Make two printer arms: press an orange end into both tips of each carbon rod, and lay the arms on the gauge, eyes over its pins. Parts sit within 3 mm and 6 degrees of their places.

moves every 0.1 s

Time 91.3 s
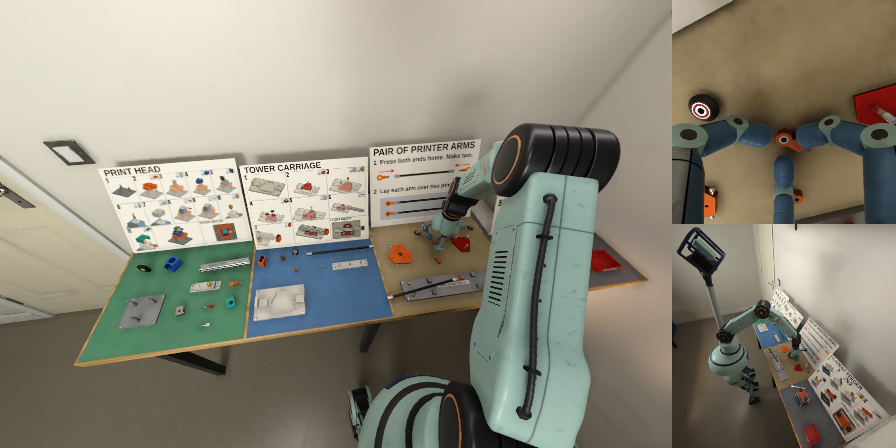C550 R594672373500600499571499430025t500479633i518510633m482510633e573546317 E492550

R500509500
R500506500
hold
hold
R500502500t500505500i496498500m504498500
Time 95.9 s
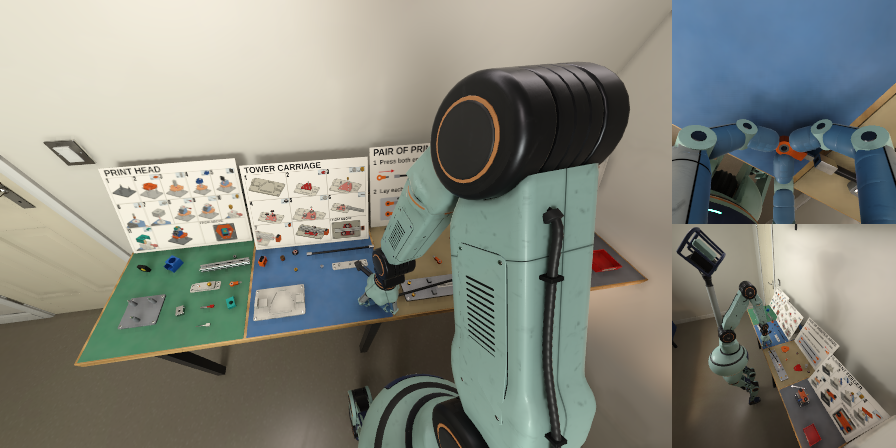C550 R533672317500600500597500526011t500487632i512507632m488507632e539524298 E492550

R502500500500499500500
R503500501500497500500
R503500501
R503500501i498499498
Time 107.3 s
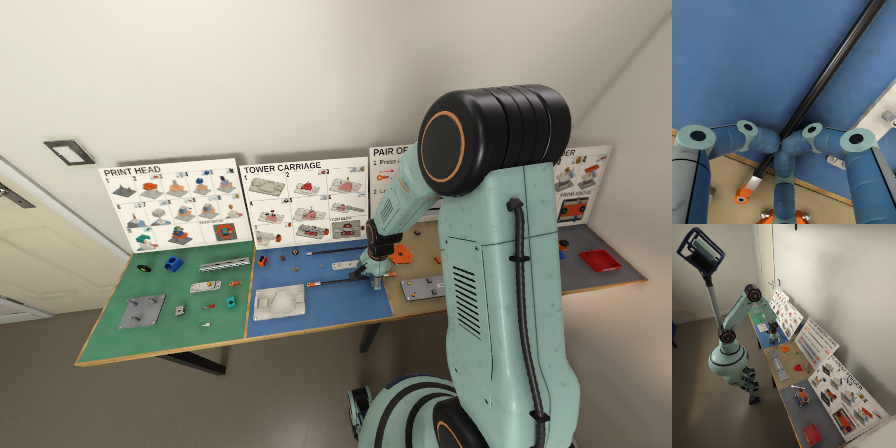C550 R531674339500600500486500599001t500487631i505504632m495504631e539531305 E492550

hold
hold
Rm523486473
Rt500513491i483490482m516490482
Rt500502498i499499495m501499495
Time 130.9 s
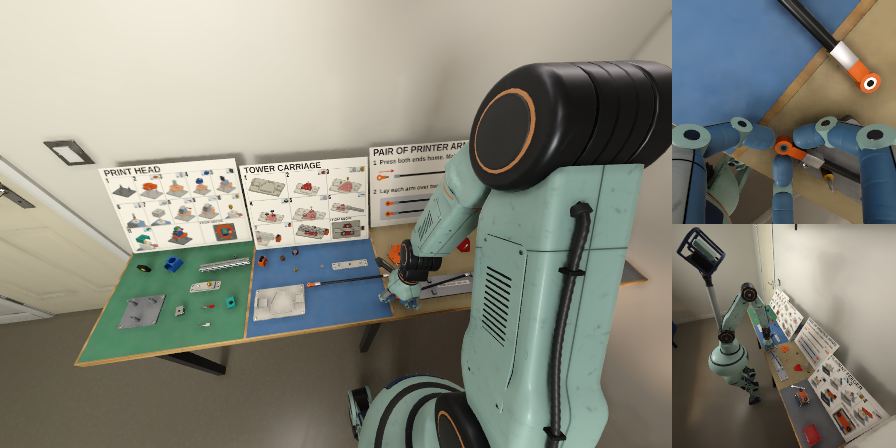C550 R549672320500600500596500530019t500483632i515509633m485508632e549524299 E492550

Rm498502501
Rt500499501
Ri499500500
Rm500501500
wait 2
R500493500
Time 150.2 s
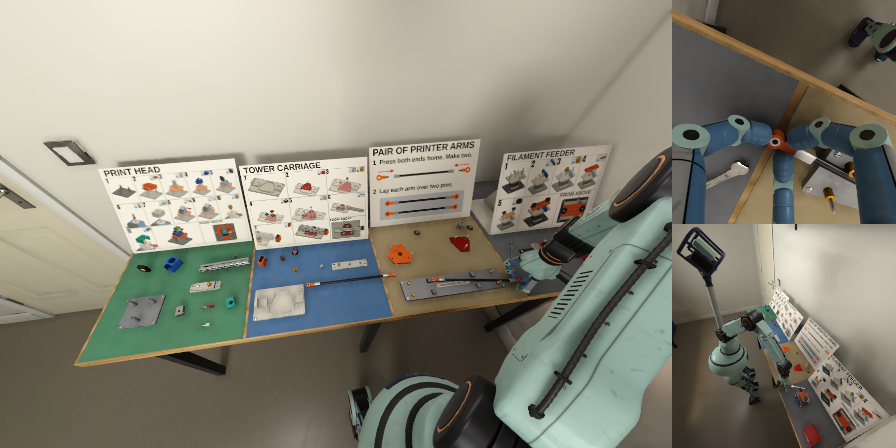C550 R650672334500600500400500495015t500480635i512505632m488506632e603544298 E492550

Ri499501500m499500500
R496501500
R501501500500503501500
R505501500500505501500
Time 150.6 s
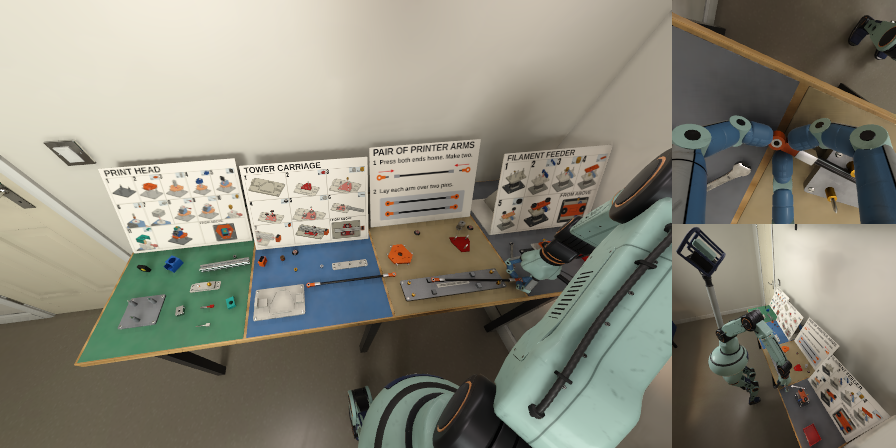C550 R651672334500600500400500498014t500482634i512506633m487506633e604544298 E492550

R507501500t500507496m503500498
R506500500
Ri499499499m503499498
R501500500
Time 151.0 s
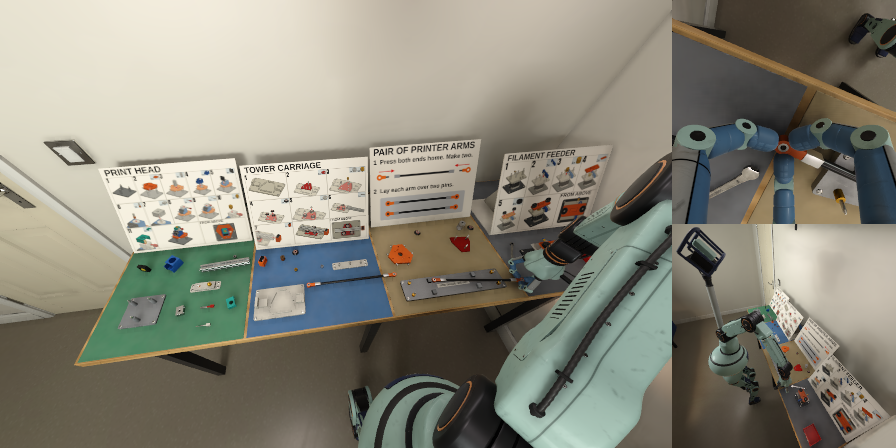C550 R653672334499600500400499500011t500486632i512506633m488507632e606545298 E492550

Ri498499499m502498499
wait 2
Rt500501500i499500500m501500500
Rt500499500i501500500m499501500
Rt500496500i503502500m497502500
Rt500494500i505503500m495503500
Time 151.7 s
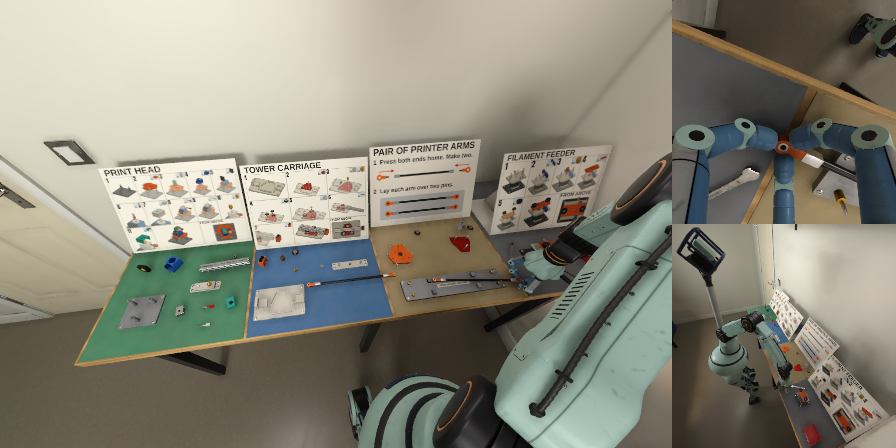C550 R653672334500600500400500500013t500485632i513507633m488507632e606545298 E492550

Rt500496500i505503500
hold
Rt500499500m498501500
hold
hold
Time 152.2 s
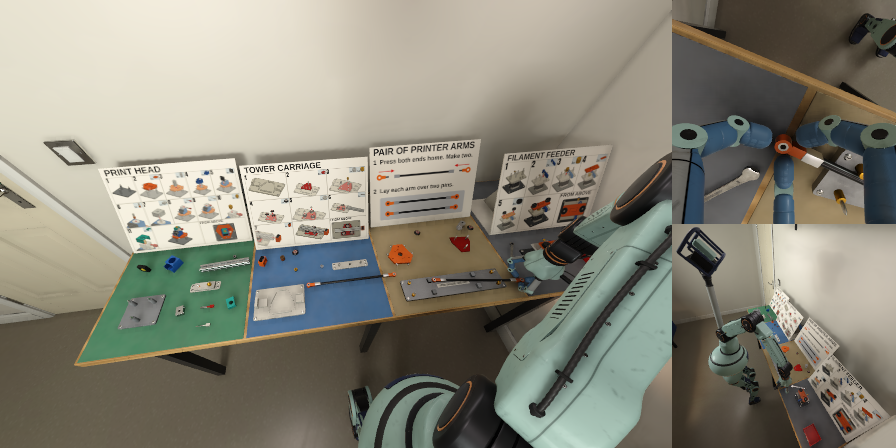C550 R653672334500600500400500500024t500480632i518510633m483510632e606545298 E492550

hold
R500492500
R497483500501504499500
R479474500506519496500
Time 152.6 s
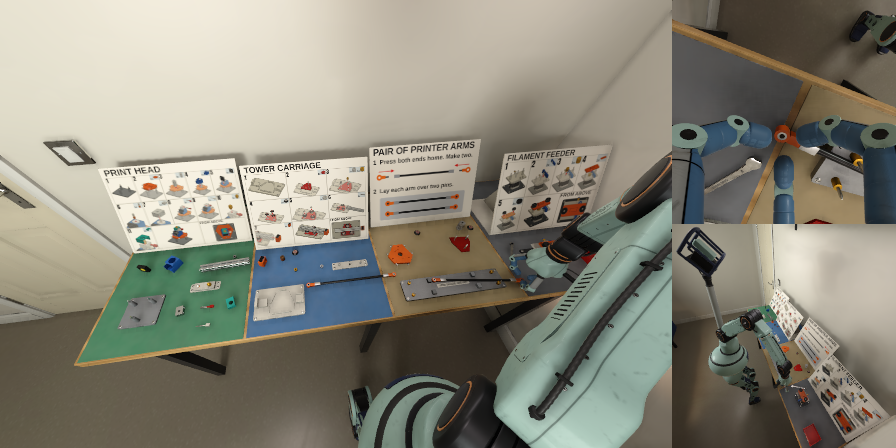C550 R653669334500600501400500502025t500480632i518510633m482510632e604543297 E492550

R459471500511536494500
R446475499514546495500
R440484499514548499500
R438492500509548505500
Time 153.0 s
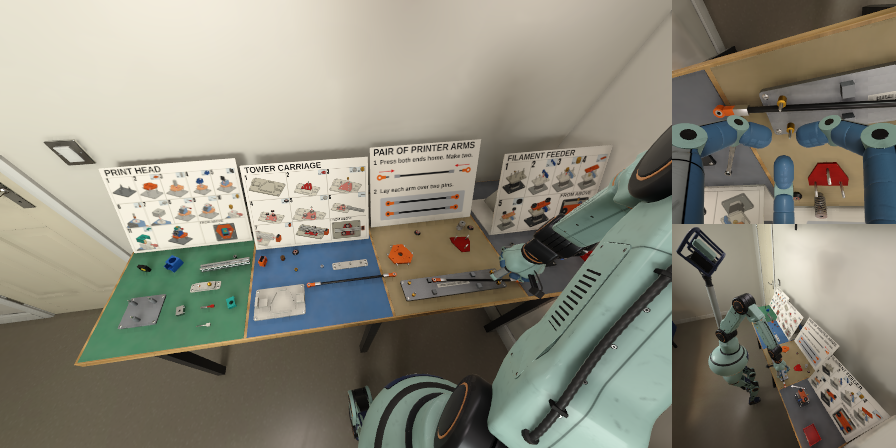C550 R629658334513598516426499567025t500480632i518510633m482510632e587526290 E492550

R439498501504547511500
R445503502498543513500
R452507503493539513500
R461512502491533511500
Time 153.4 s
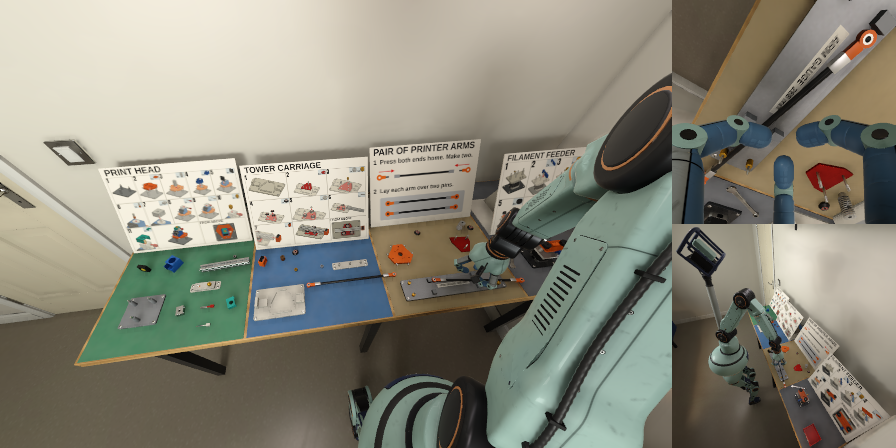C550 R606660335505600506480495598025t500480632i518510633m482510632e576523292 E492550

R471517502492525508500
R484517502495516504500
R493509500498507502500
hold
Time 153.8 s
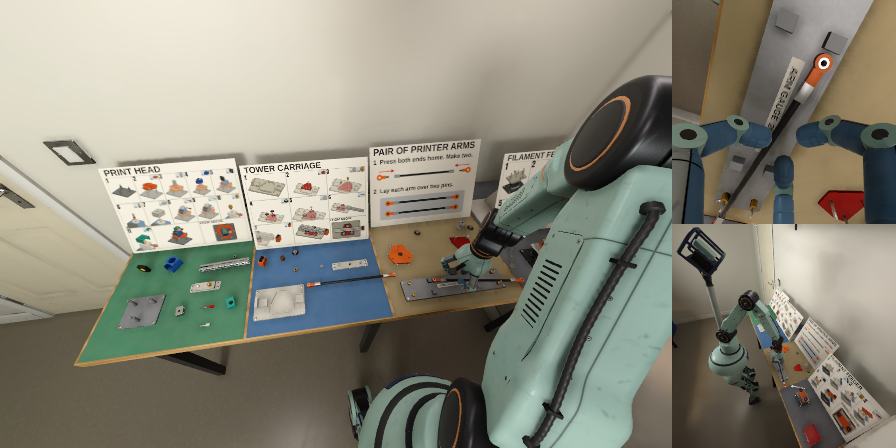C550 R599665335500600500500500600025t500480632i518510633m482510632e575527297 E492550

R500500500
hold
R501504501
R501510500
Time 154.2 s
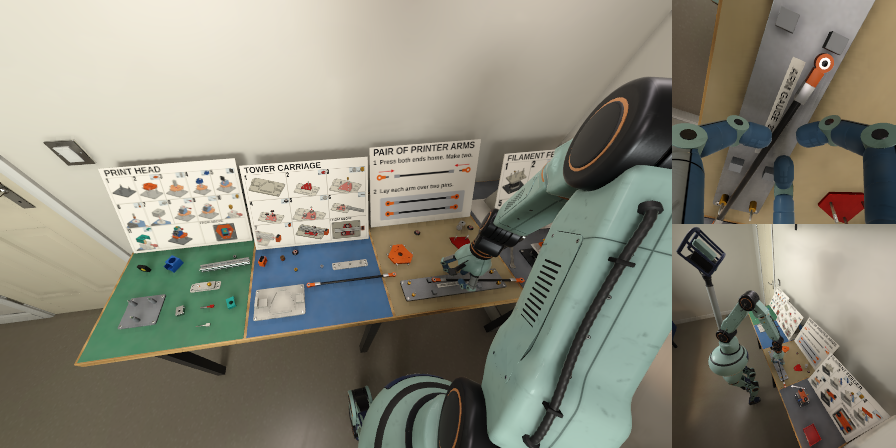C550 R599666335500600500500500600025t500480632i518510633m482510632e575527298 E492550

R501515500
R501514500
R501511501
R500508500
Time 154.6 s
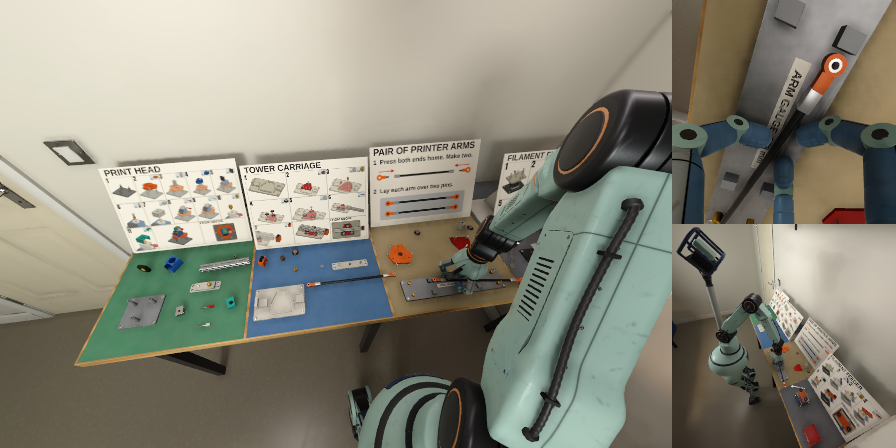C550 R600671335500600500500500600025t500480632i518510633m482510632e577531302 E492550

R500504500
R500502500
hold
Rt500499501i500501501m500500501
hold
Rt500505501i496498501m504498501
hold
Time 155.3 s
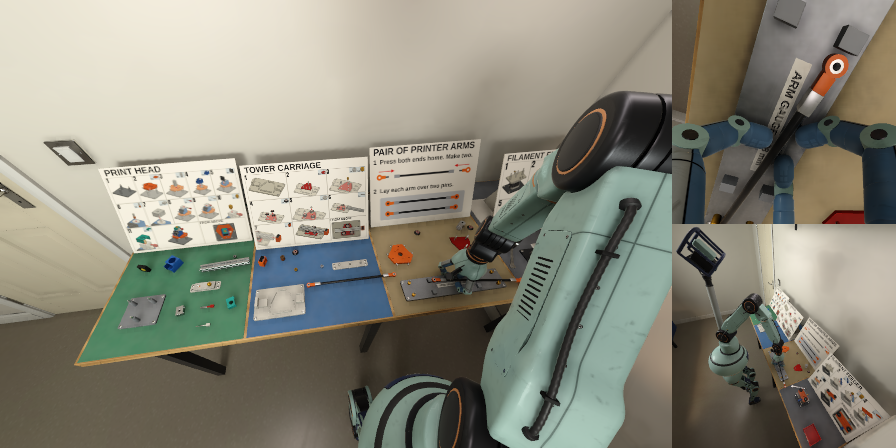C550 R600672335500600500500500600020t500482632i516509632m484509632e578531302 E492550

Ri496498500m504498500
Rt500504500i496498500m504498500
Ri496498500m504498500
Rt500503500i496498500m504498500
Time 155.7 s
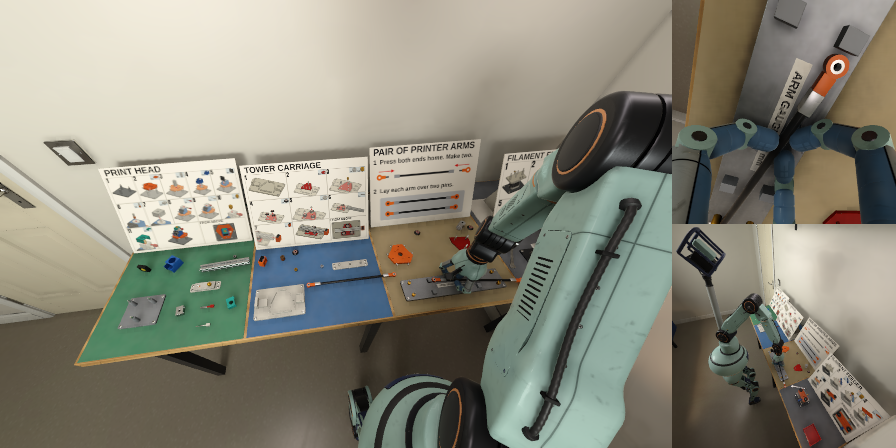C550 R600672335500600500500500600012t500486632i512507632m488507632e578531302 E492550

Rt500498500i496498500m504498500
Ri496497500m504497500
Ri496497500m504497500
Ri496497500m504497500
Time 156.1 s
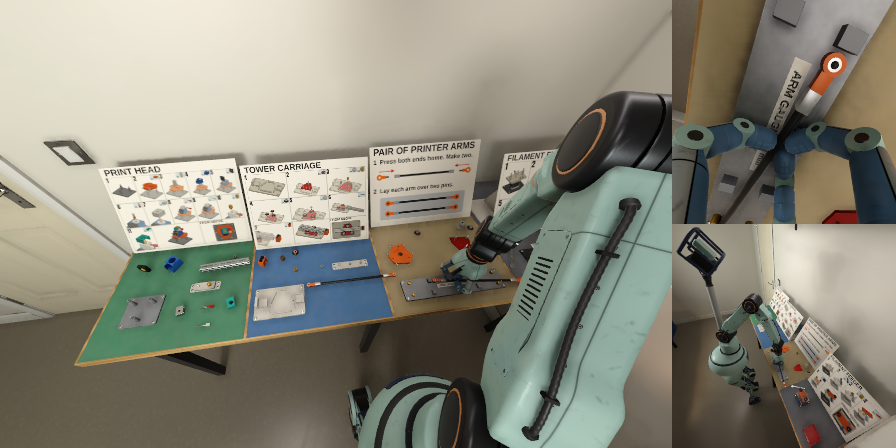C550 R600672335500600500500500600006t500484632i507505632m493505632e578531302 E492550

Ri496497500m504497500
Rt500503499i497498498m503498498
Rt500511493i487492488m513492488
Rt500519487i479488477m521487477
Rt500520484i475486472m525486472
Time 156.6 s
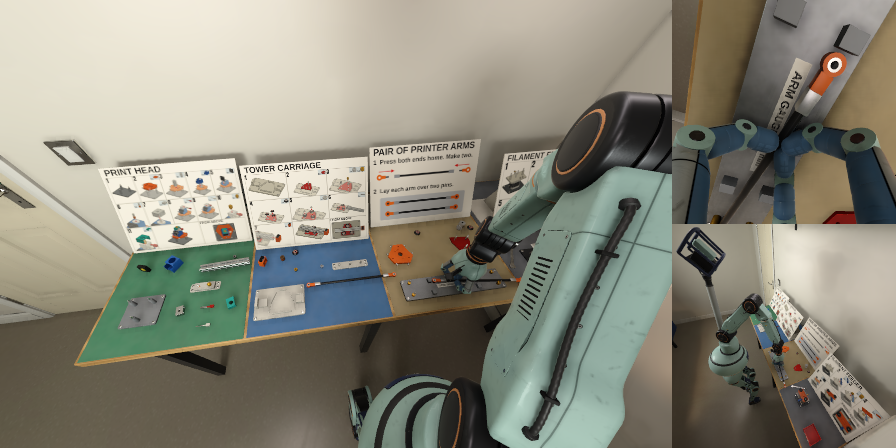C550 R600672335500600500500500600002t500486631i506503631m495503631e578531302 E492550

Rt500520485
Rt500519486
Ri476486474
hold
R500498500
R500491500
R495482500
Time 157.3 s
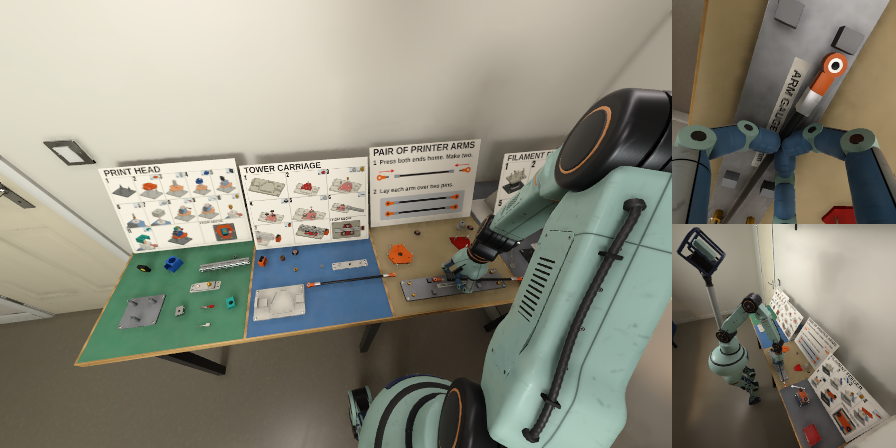C550 R599670335500600500500500600001t500488631i505504631m495504631e577530301 E492550

R485472500500498500500
R472473499500495499500
R458485499500492499500
R457499500500492499500
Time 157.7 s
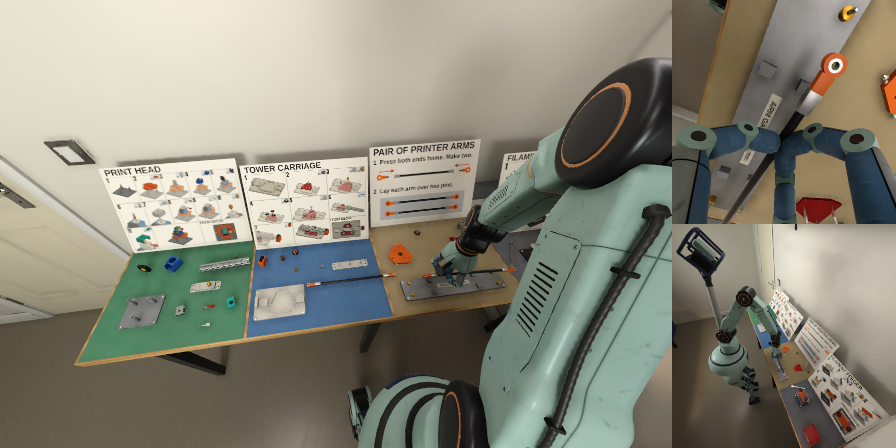C550 R586661335502600501491500600001t500488631i505504631m495504631e568523295 E492550

R468508500500494500500
R482510500500496500500
R493506499
hold
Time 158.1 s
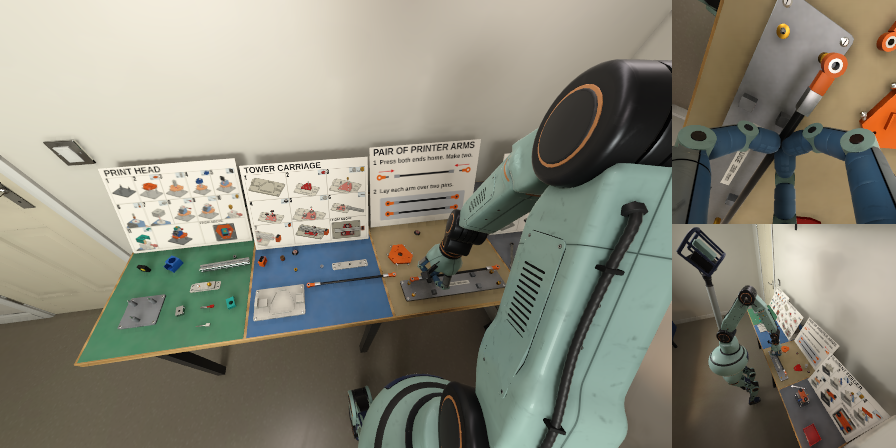C550 R579664335502600500486500599001t500488631i505504631m495504631e564523297 E492550

R500500500500500501500
hold
hold
hold
R500501500
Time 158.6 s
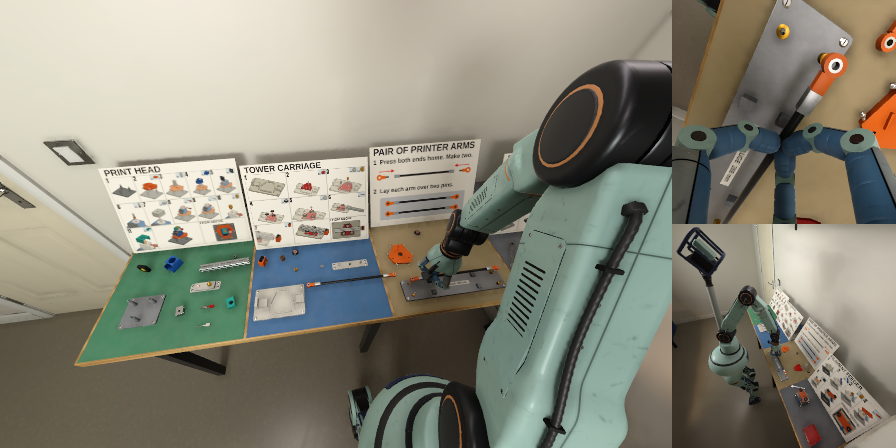C550 R579664335501600500486500599001t500488631i505504631m495504631e564524297 E492550

R499503501
R499504501
R500504501
R500503500
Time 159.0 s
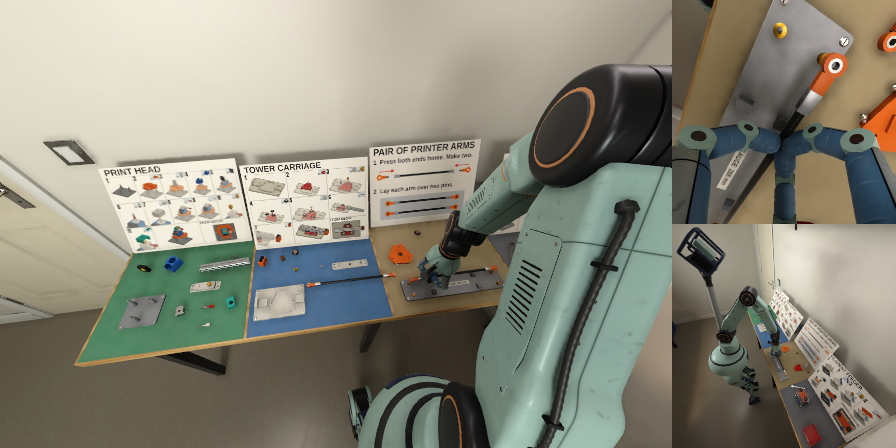C550 R579666335501600500486500599001t500488631i505504631m495504631e564524298 E492550

hold
hold
hold
R500500500500501501500
hold
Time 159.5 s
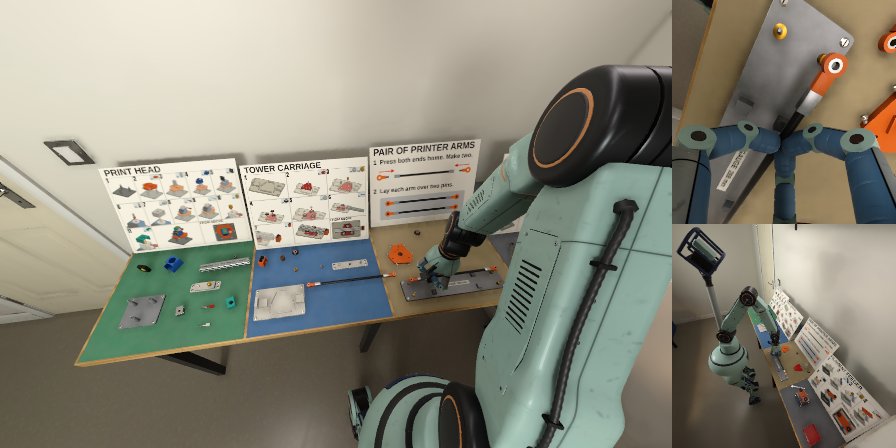C550 R578666335501600500487500599001t500488631i505504631m495504631e564525298 E492550

R500502500
R500503500
R501504500
R501505500
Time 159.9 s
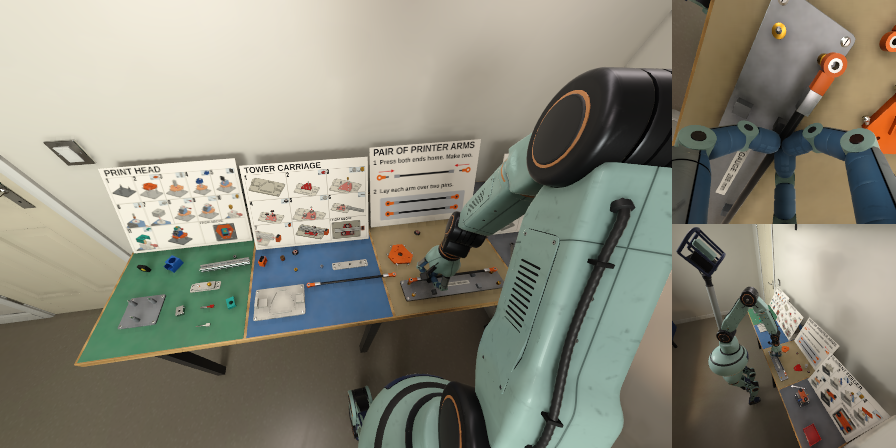C550 R579667335500600500487500599001t500488631i505504631m495504631e565525299 E492550

R501506500
R500506500
R500504500
hold
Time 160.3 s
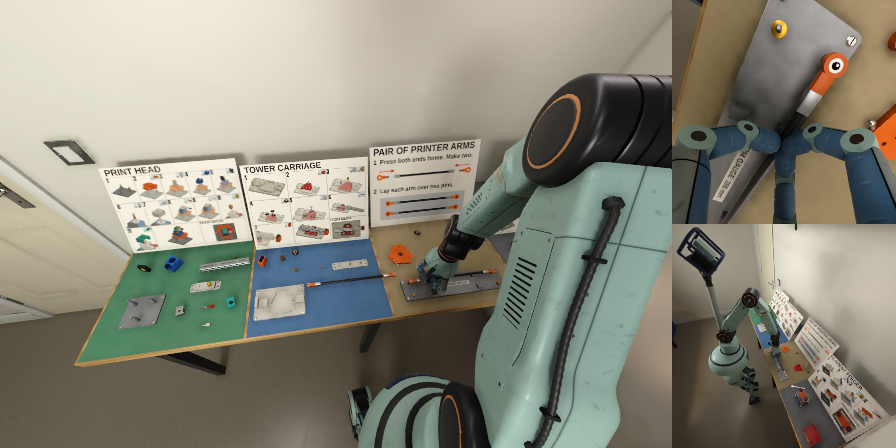C550 R579669335500600500487500599001t500488631i505504631m495504631e565527301 E492550

hold
Rm523486473
Rt500513491i483490482m516490482
Rt500501498i499499495m501498495
Rt500493502i511506501m489505501
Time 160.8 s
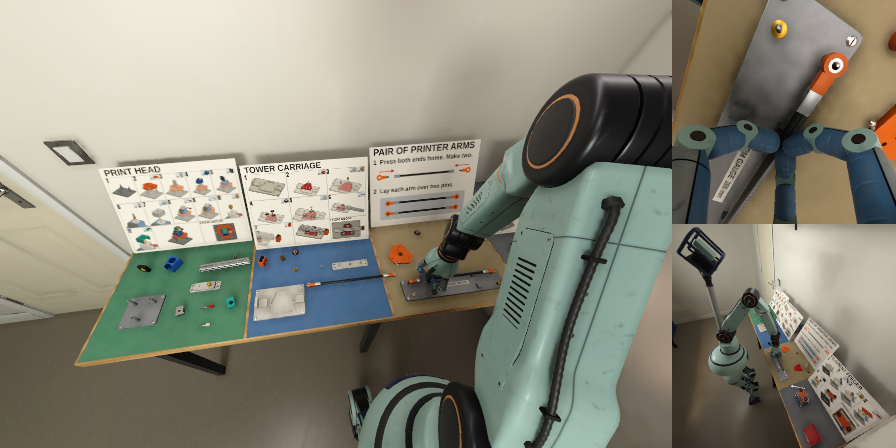C550 R579669335500600500487500599003t500486631i506505631m494505630e565527301 E492550

Rt500491503i512506502m487506502
Rt500492502
Rt500497500
Ri502501500m498501500
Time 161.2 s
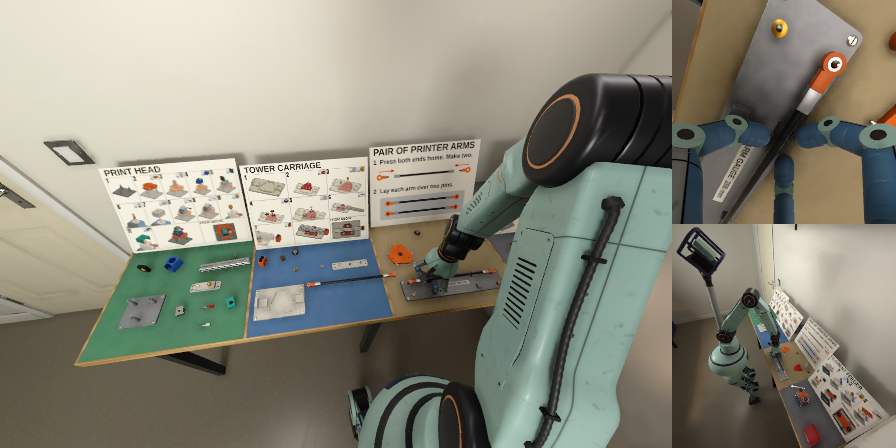C550 R579669335500600500487500599025t500479632i517510633m482510633e565527301 E492550

Rt500501500
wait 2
R500493500
R497485500
R478480499
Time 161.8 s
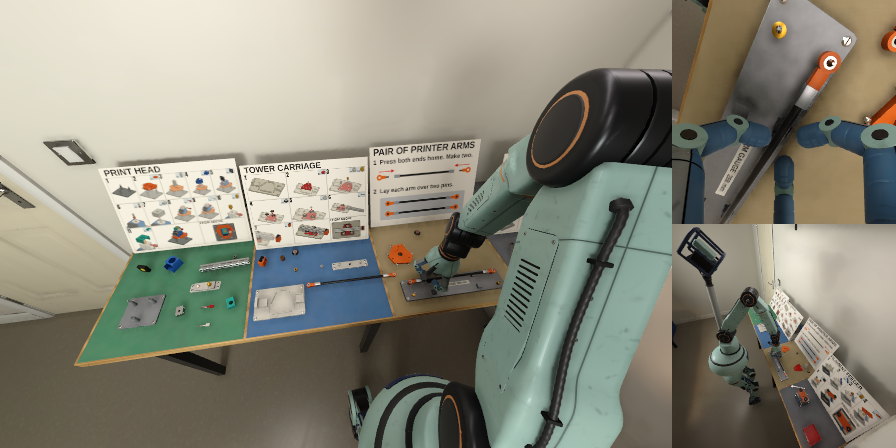C550 R578666335500600500487500599025t500479633i517510633m482510633e564525299 E492550

R457479499500500501500
R444484500
R440491499
R438495499
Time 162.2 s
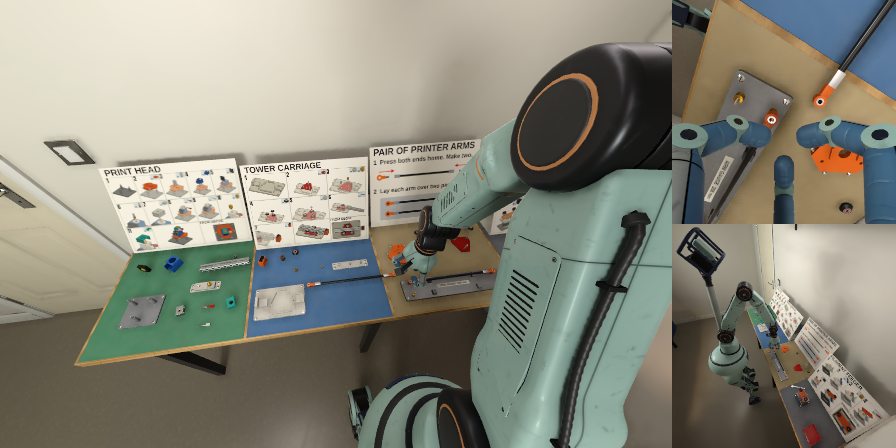C550 R557659335500600501487499599025t500479633i517510633m482510633e553520293 E492550

R437498499499499501500
R437500499
R437501500
R438503499
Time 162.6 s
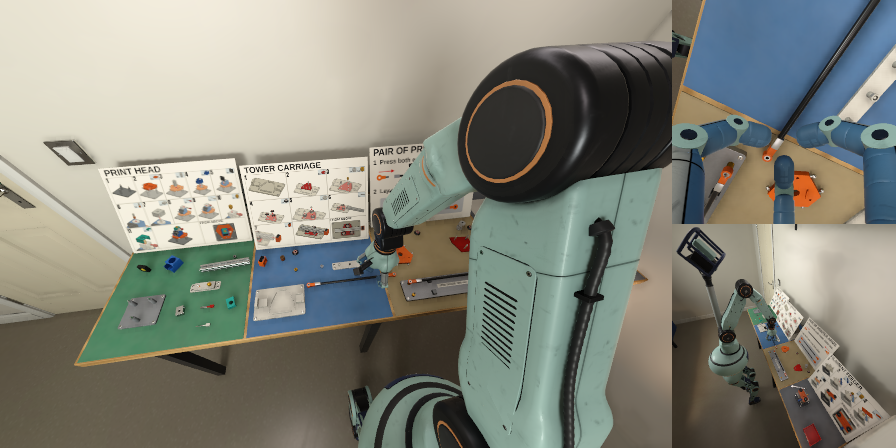C550 R530659334501600500486500599025t500479633i517510633m482510633e541520292 E492550

R438505499
R437508499
R441511499
R457515500
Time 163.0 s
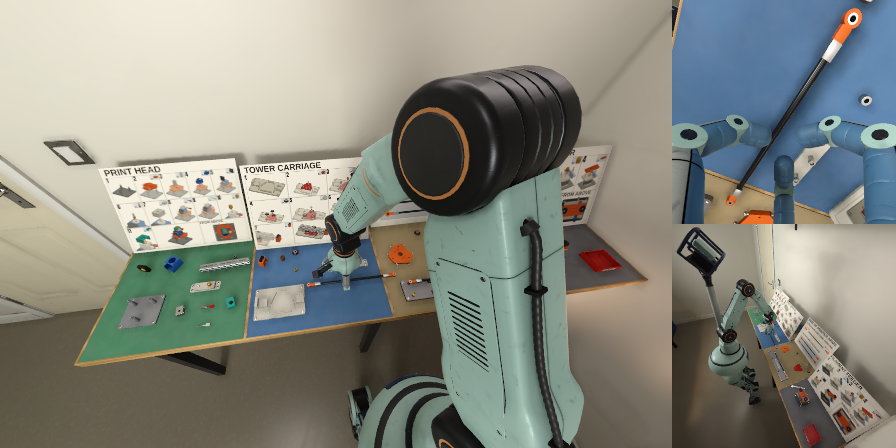C550 R504662334501600500486500599025t500479633i517510633m482510633e527525294 E492550

R473517500
R488512500
R496504500
hold
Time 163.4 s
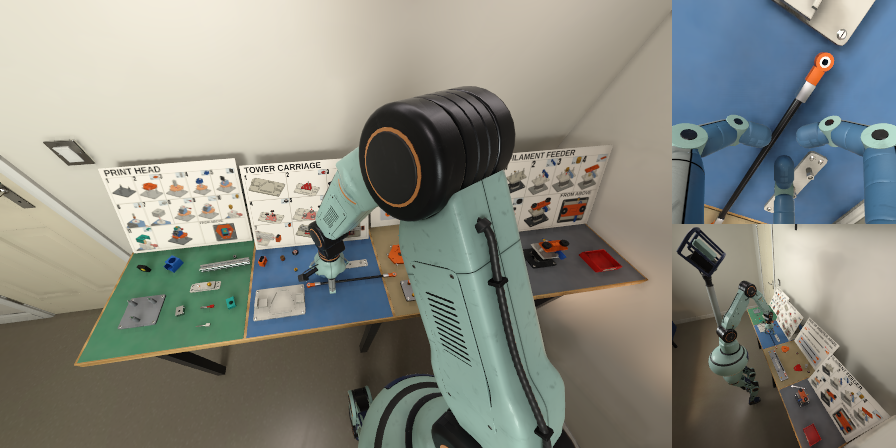C550 R496667334500600500486500599025t500479633i517510633m482510633e522529297 E492550

hold
R500508501
R500516501
R500517501
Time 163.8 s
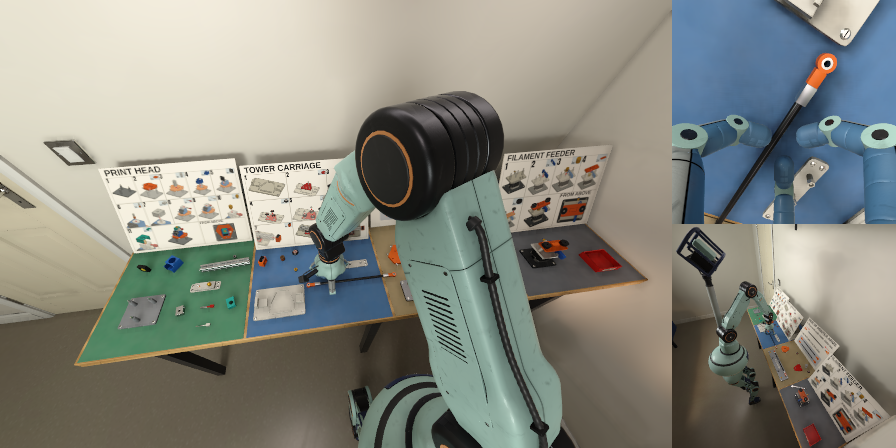C550 R496670334500600500486500599025t500479633i517510633m482510633e521531299 E492550

R501513500
R500509500
R500506500
hold
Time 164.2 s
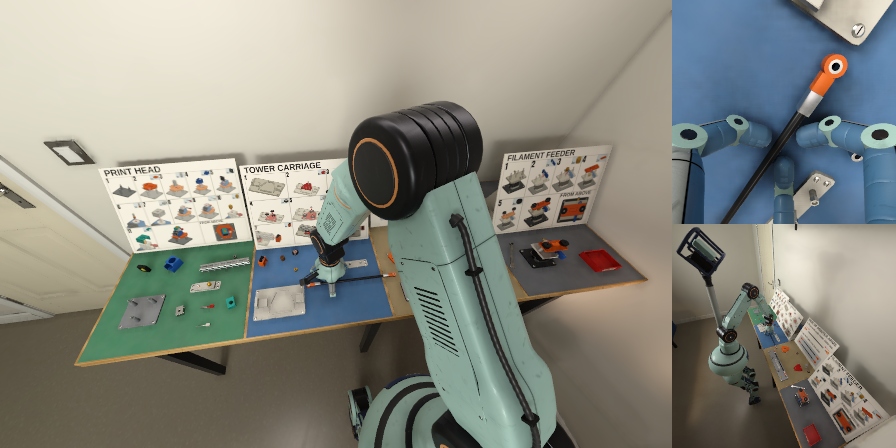C550 R496674334500600500486500599025t500479632i517510632m482510632e520534301 E492550

hold
Rt500505500i496498500m504498500
R500502500
Ri496498500
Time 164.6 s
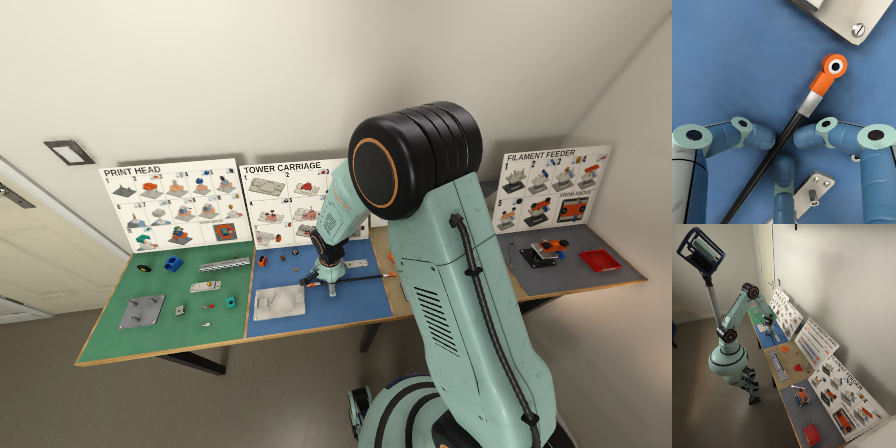C550 R496674334500600500486500599018t500484632i515509632m485509632e520534302 E492550

Rt500503501i496498501m504498501
Rt500503501i496498501
Rt500503501i496497501m504498501
Rt500499500i496497500m504497500
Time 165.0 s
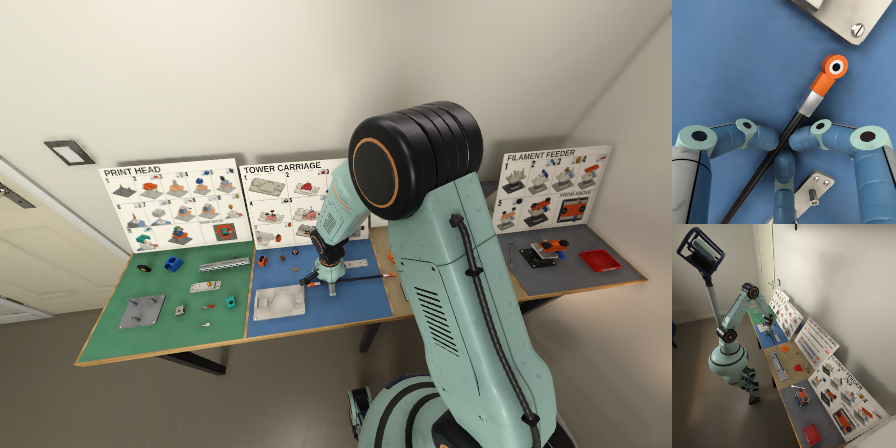C550 R496674334500600500486500599011t500486633i511507633m488507633e520533302 E492550

Ri496497500m504497500
Ri495497500m504497500
Ri496497500m504497500
Ri496497500m504498500
Ri496497500m504497500
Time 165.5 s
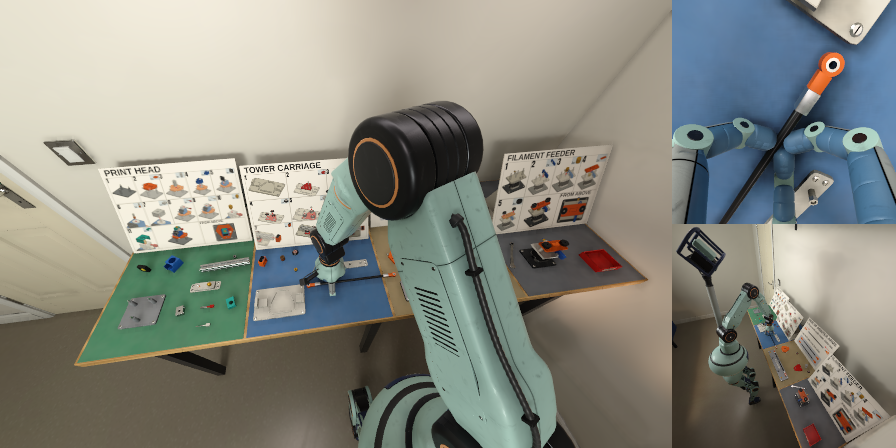C550 R496674334500600500486500599006t500484633i507504633m493504633e520534301 E492550

Rt500504498i495497496m505497496
Rt500512492i485491486m515492486
Rt500520486i477487475m523487475
Rt500520484i476486472m524486473
Rt500520485i476486473
hold
Rt500519486
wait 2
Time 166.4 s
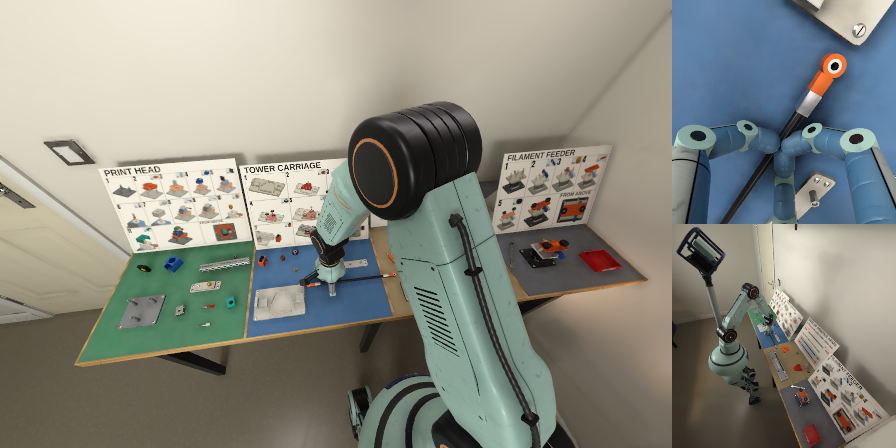C550 R496674334500600500486500599001t500487631i505503631m494504631e520534302 E492550

R500494500
R502485500
R512473498
R524467497
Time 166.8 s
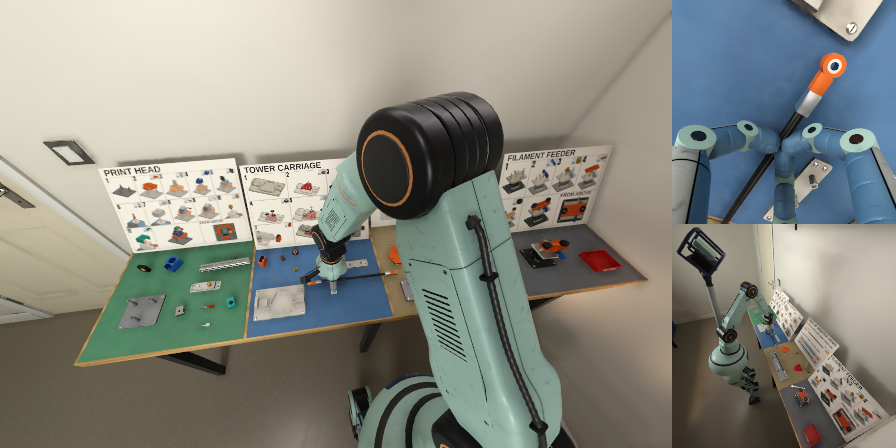C550 R499668334500600500486500599001t500488631i505504631m495504631e523529298 E492550

R539472496
R550483495500500499500
R555491494
R557493494
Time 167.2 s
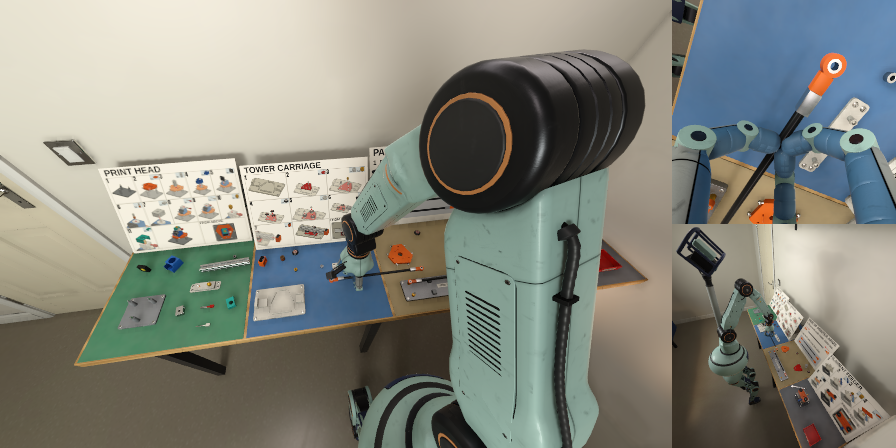C550 R518659332500600500486499599001t500488631i505504631m495504631e536521291 E492550

R557495494
R558497494
R557499494500500498500
R557500494
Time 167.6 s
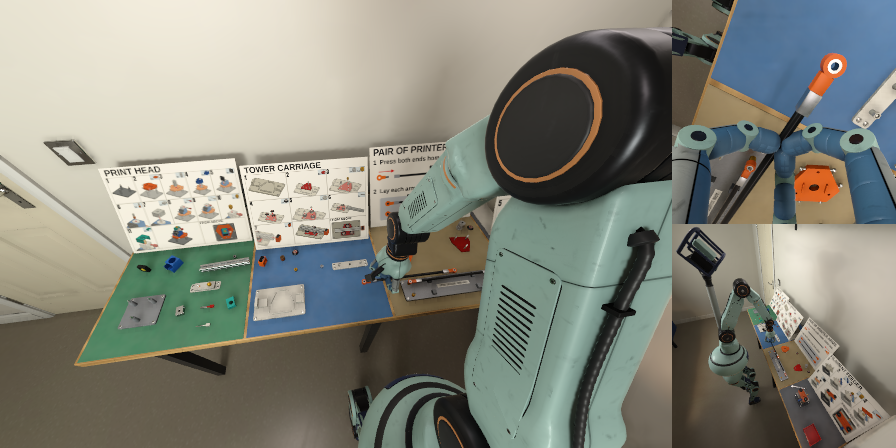C550 R542658329500600500486500599001t500488631i505504631m495504631e547517288 E492550

R558502494
R558504494
R557507495500500498500
R555509495
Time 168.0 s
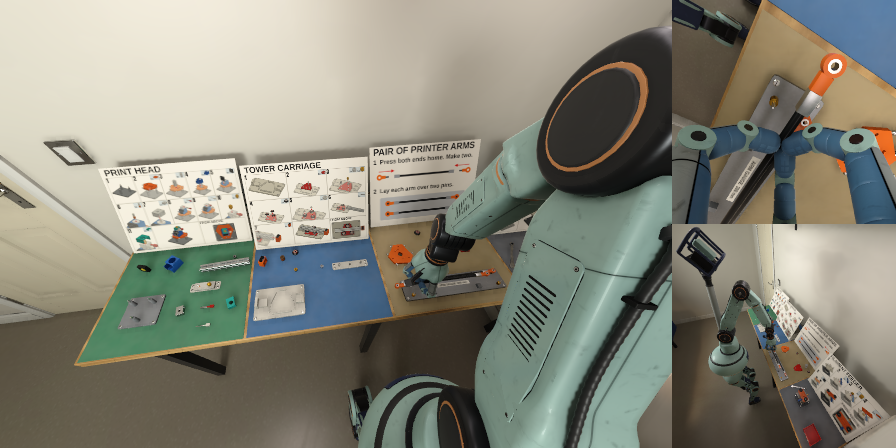C550 R564659327500600500486500599001t500488631i505504631m495504631e558518289 E492550

R542512496
R527514497
R512510499
hold
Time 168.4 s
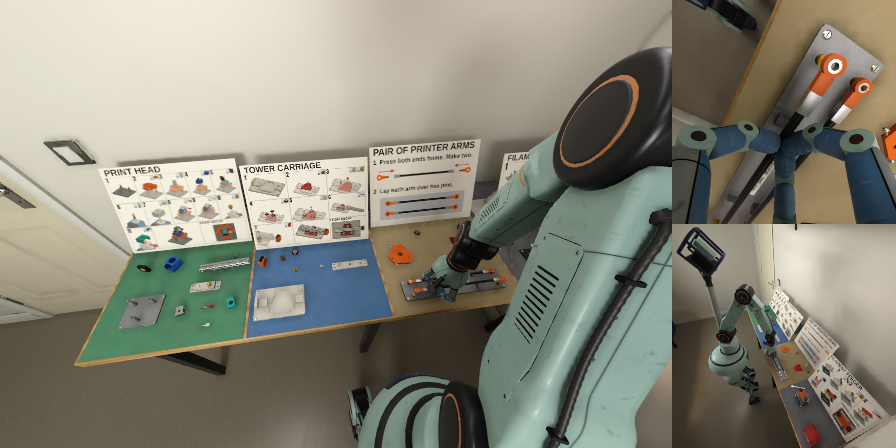C550 R579664325500600500486500599001t500488631i505504632m495504631e565521293 E492550

hold
hold
R501502500
R500504500
